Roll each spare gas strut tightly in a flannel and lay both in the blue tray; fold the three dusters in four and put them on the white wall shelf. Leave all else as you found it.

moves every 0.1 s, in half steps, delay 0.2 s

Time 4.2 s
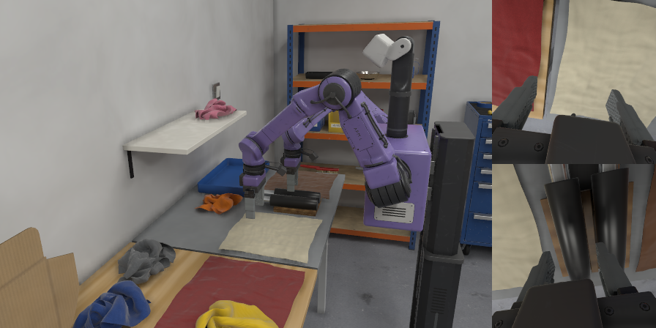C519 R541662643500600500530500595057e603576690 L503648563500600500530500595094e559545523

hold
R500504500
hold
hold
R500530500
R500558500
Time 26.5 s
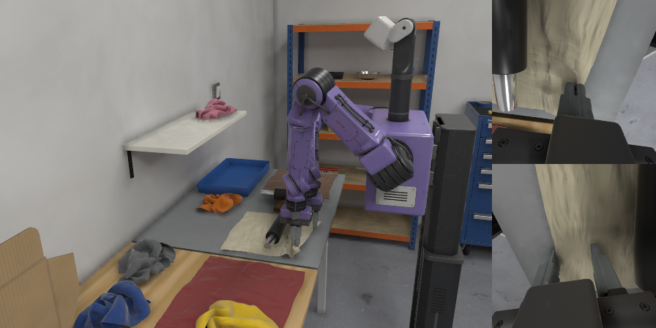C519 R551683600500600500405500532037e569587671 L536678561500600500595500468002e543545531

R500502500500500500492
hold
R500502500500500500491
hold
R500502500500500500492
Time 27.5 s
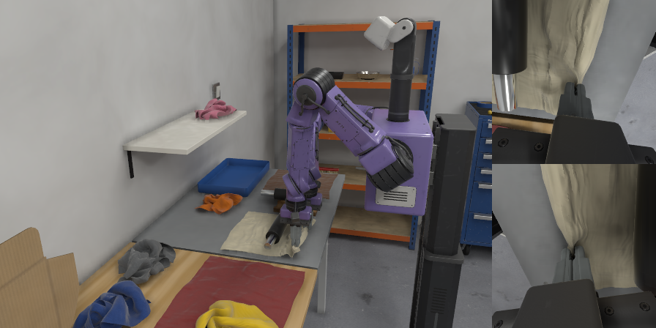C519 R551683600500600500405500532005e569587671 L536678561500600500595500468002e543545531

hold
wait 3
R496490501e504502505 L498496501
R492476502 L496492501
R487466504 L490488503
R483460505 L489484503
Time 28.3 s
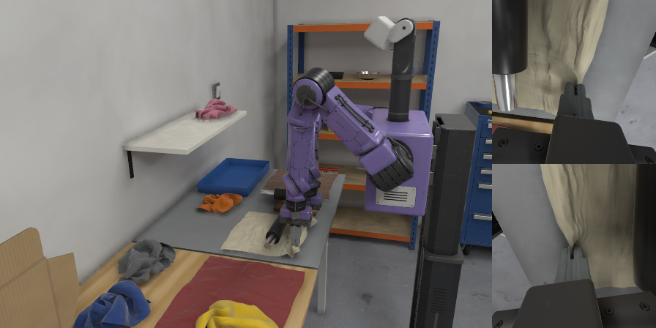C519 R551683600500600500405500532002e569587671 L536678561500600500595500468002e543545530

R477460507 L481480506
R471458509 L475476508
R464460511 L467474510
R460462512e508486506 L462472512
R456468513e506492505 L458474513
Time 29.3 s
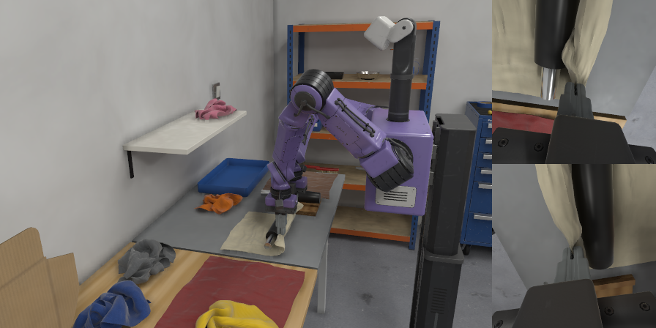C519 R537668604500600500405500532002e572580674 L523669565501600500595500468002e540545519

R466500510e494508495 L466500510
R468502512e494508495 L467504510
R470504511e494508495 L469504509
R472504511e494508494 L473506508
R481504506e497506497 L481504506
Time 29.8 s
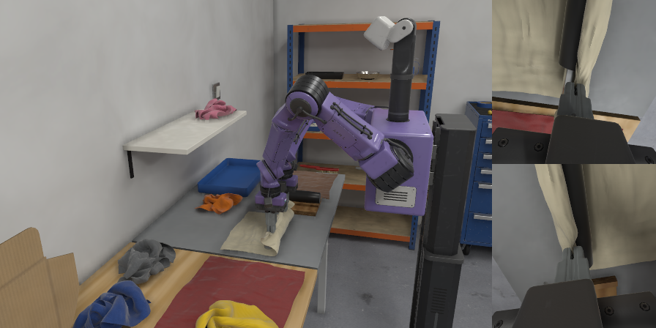C519 R529668607500600500405500532002e571582673 L515668567501600500595500468002e537548518

Re497504497
L496500501
hold
hold
hold
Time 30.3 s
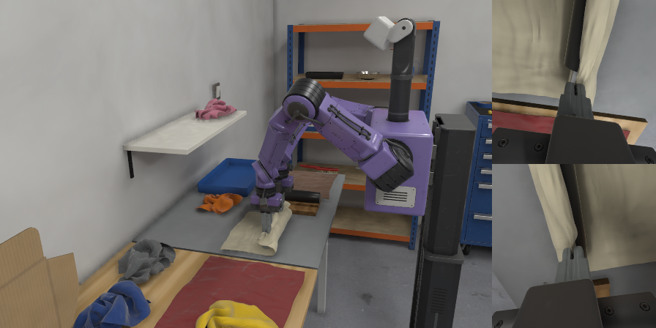C519 R526668608500600500405500532002e570583672 L512669568500600500595500468002e536550518

R494500502498500492500 L496500501497500490500
R490502503495500483500 L492502502495500483500
R487502504492500475500 L487504504492500475500
R485504505491500471500 L485504505491500471500
R485502505491500471500 L485504505491500471500
R487502504491500471500 L487502504491500471500
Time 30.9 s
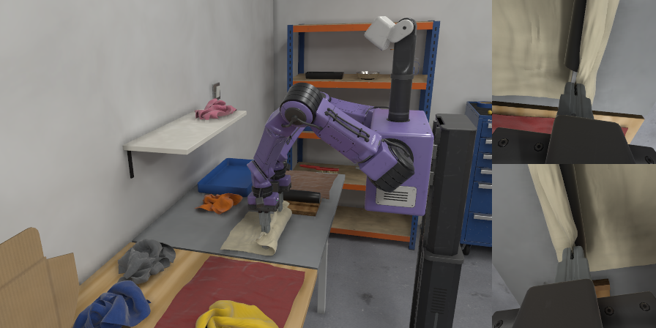C519 R525669608508600497406508532002e569584671 L511669568508600498594492468002e533554517

R489502503491500471500 L487502504491502471500
R489502503492500473500 L487502504492502473500
R490500503494500481500 L490502503494500481500
R494500502
Re497508497
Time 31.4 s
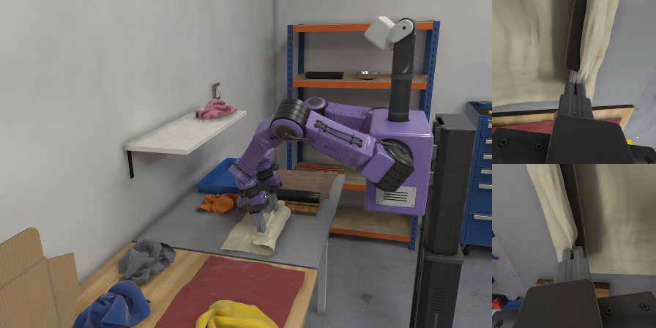C519 R522669609528596491410530531002e566589667 L508669569529595491590470469002e527564519

hold
hold
hold
hold
R496500501500500500510
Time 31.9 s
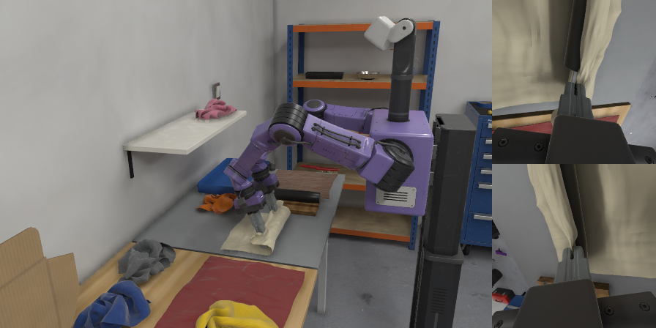C519 R521669609532594490411534530002e565590665 L508670569533594490589466470002e526566520

R491500505500500500523
R487500504
R483500505500500500507
R479498506
R475494508500500500508
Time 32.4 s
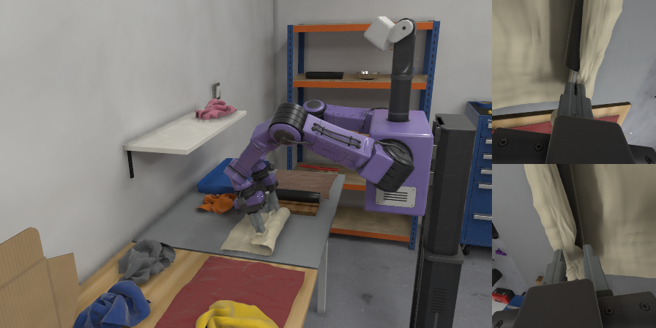C519 R520669610532594490411534530025e564591665 L507670569533594490589466470002e526566520

R475490508
R477484507501500502510
R481476506503500510500
R487470504506500519510e512476517
R498466499508500525500e518466526
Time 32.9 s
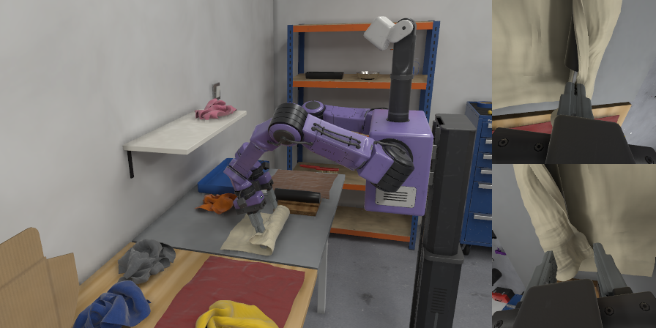C519 R515668611532594490411534530050e563591662 L507670569533594490589466470002e526566520

R509464495508500527512e522464531
R522470491509500529500
R533478486509500529513
R546490480509500529500
R552496478508500525500
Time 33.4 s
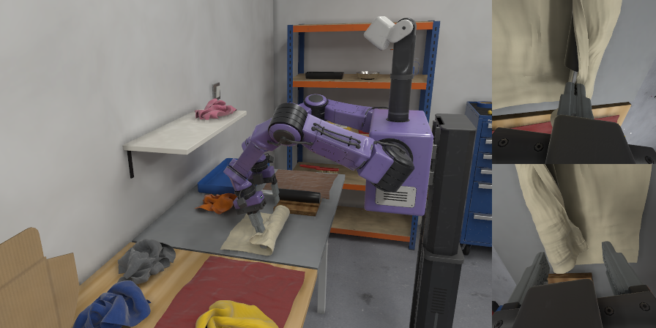C519 R515661611516599495407517532072e567584667 L507670569533594490589466470002e526566520

R539498484505500517500
R522498491
hold
hold
hold
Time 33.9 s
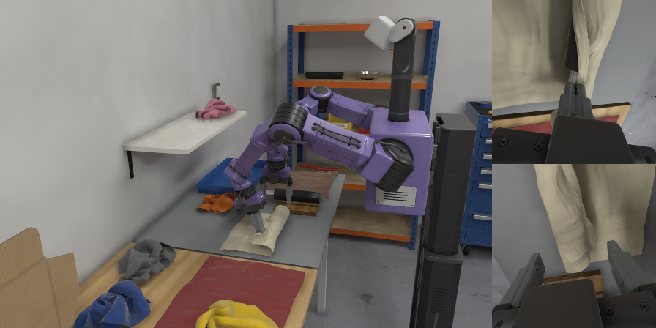C519 R523660607500600500405500532085e571578671 L507670569533594490589466470002e526566520

R500500500
L498500501500500500511
L494500502
L489502503500500500521
L485502505
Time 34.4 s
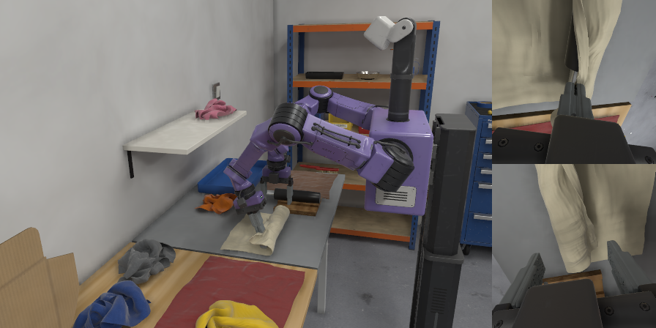C519 R523660607500600500405500532085e571577671 L507670569533594490589466470004e526566520

L481502506500500500507
L477500507
L475496508500500500508
L476490509
L480482508502500506510
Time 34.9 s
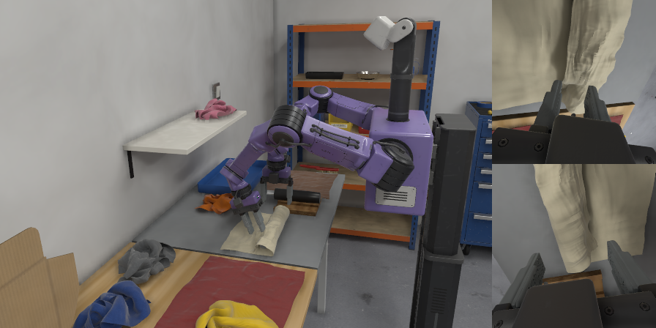C519 R523660607500600500405500532085e571577671 L504670570533594490589466470032e525568521

L486472508504500513500
L494464508507500523510
L506458506508500527500e525444473
L520462502509500529517
L534472500509500529500
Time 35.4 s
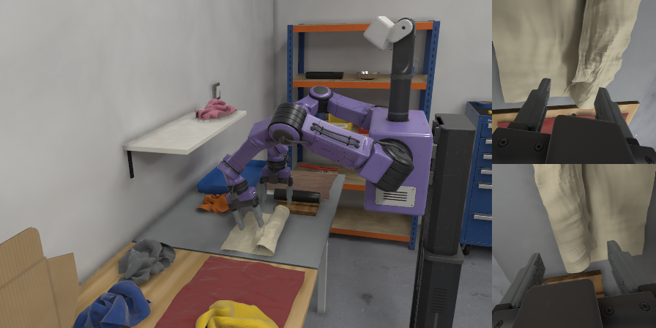C519 R523660607500600500405500532085e571577671 L500666572527596492591472469060e526565521

L546482499509500529517
L556492498508500527500
L551496497507500523500
L535498498
hold
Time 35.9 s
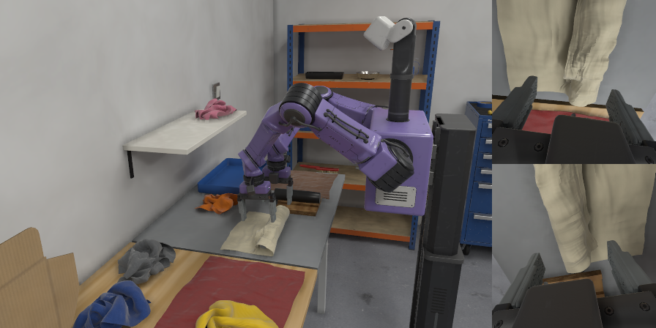C519 R523660607500600500405500532085e571578671 L507660572506600498595494468094e534552517

hold
hold
hold
R504518507499498496503 L508518512498500494500
R507538517498496492507e499532511 L513538523497498490500
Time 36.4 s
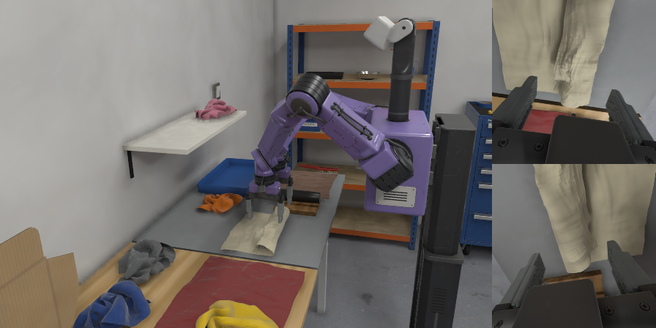C519 R523660607500600500405500532085e571577671 L511660572500600500595500468094e538547517

R509554524497496489500 L518554532496498487500
R508556525496496487500 L517556535496496487500
R507550517 L514550525
R507544508 L512542511
R504538501 L507536502
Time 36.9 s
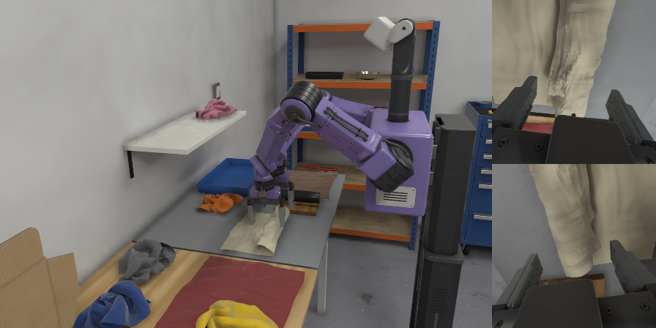C519 R524667611506600498405506530092e571583673 L513668577506600498595493469094e534553523

R506536498 L504536499500500500500
R504534499e496524499 L504536499
R502534499 L502534499
R502524499 L502524499
hold
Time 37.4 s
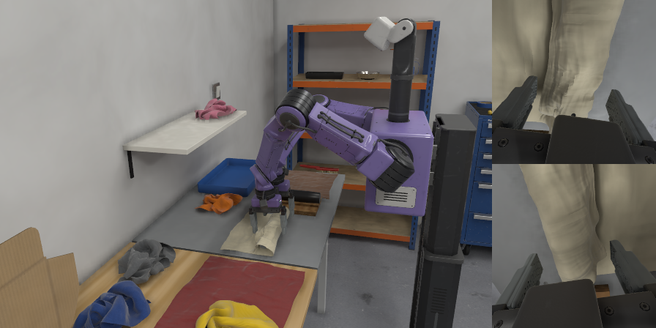C519 R526676611508600498405508530092e570587672 L515676578508600498595491470094e531559528

hold
R500500500500500500496 L502500499500500500496
hold
R500500500500500500496 L500500500500500500496
R500500500
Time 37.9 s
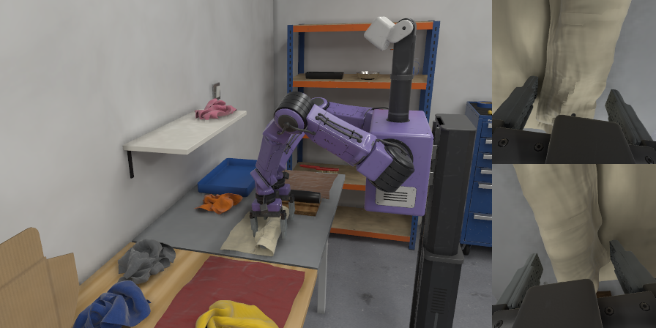C519 R526679611508600498405508530088e569590672 L515679578508600497595491470090e531560529

R500500500500500500496 L500500500500500500496
hold
R500500500500500500496 L500500500500500500496
hold
R500500500500500500496 L500500500500500500496
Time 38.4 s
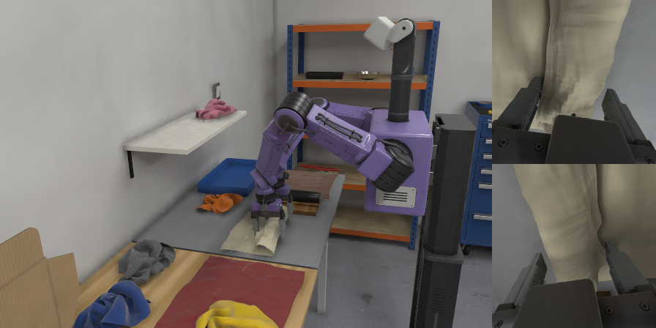C519 R526679611508600498405508530080e569590672 L515679578508600497595491470082e531560529

hold
R500500500500500500496 L500500500500500500496
hold
R500500500500500500496 L500500500500500500496
hold
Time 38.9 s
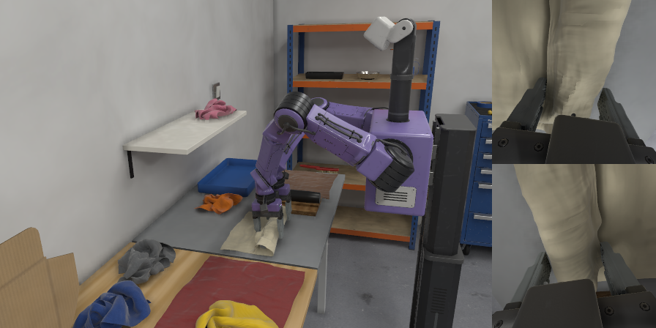C519 R526679611508600498405508530068e569590672 L515679578508600497595491470070e531560529

R500498500500500500496 L502498499500500500496
hold
R500498500500500500496 L500498500500500500496
L500500500
R500500500500500500496 L500500500500500500496
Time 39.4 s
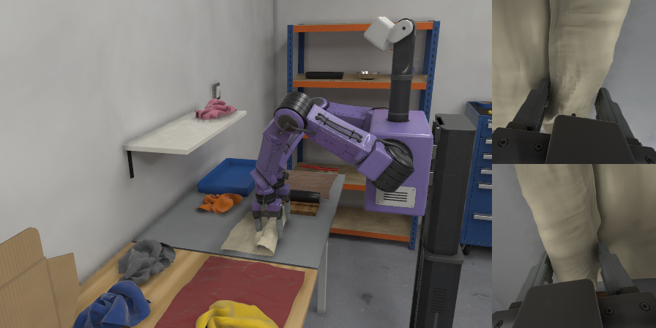C519 R526679611508600498405508530060e569590672 L515679578508600497595491470062e531560529

hold
R502500499500500500496 L500500500500500500496
hold
R500500500500500500496 L500500500500500500496
hold
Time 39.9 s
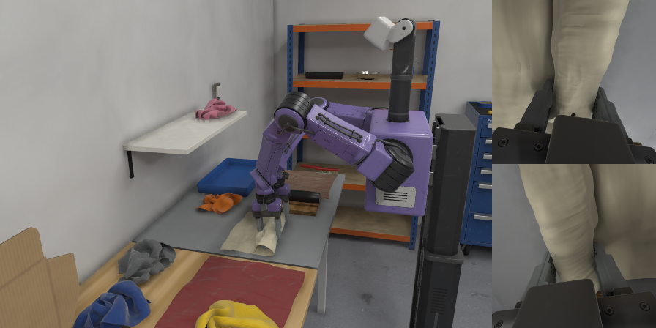C519 R526679611508600498405509529052e569590672 L515679578508600498595491470052e531560529

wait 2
R500494500499500496500 L500494500498502494500
R500488500497500490500 L500488500497502490500
R498484501496500487500 L500484500496502487500
R498480501495500485500 L500482500495500485500
R498484501494502479500 L500484500494500479500
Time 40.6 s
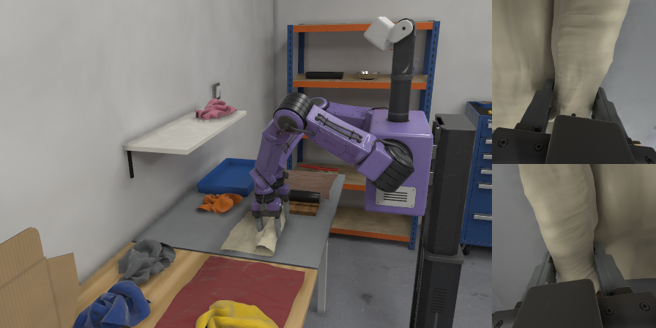C519 R526678611510599497405511529051e569590672 L515678578511599497595489470051e530561528

R498490501491502469500 L501490502493500469496
R498494501489502464500 L498494501491502463500
R496496501488500462500 L496496501490502461500
R496496501488500462500e479534467 L496490501488502462500
R498494501488500462500 L498490501488500462500
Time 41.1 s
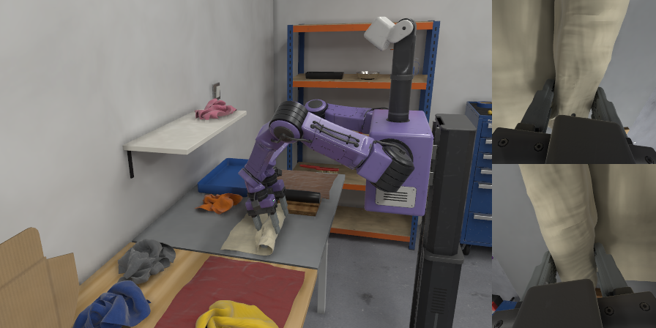C519 R525676612528596492409529528051e567592669 L515676578528596491591471472050e526567527

R498494501490500461500 L499490502488500462500
R496494501490500461500 L497492503488500460500
R496494501490502459500 L496492501488500460500
R496492499488502462500 L496492501490500461500
R498494499492502473500 L498494501494500473500
